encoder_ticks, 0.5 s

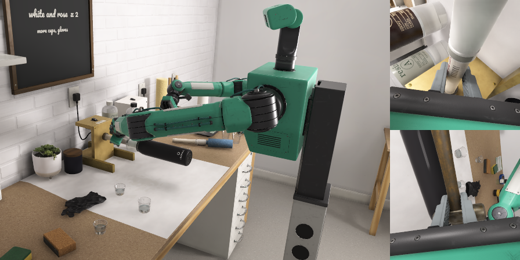R joints 66 44 -71 97 116 -63 41, 579 -87 253, -14 77 -63, 7 64 76, 20. L joints 75 13 -99 59 90 -23 52, 809 -50 132, 48 -59 -65, 3 75 -66, 25. Torso joints 765. Base. Camera -154 1353 796, 35 -88 -33, -92 -39 7
2803,2549,1235,3151,3365,1333,2512,20,2906,2196,925,2714,3071,1789,2641,25,765,0,0,2048

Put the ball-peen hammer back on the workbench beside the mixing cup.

2964,2487,1062,3051,3069,1116,2617,0,2906,2195,925,2713,3073,1786,2639,0,765,0,0,2048
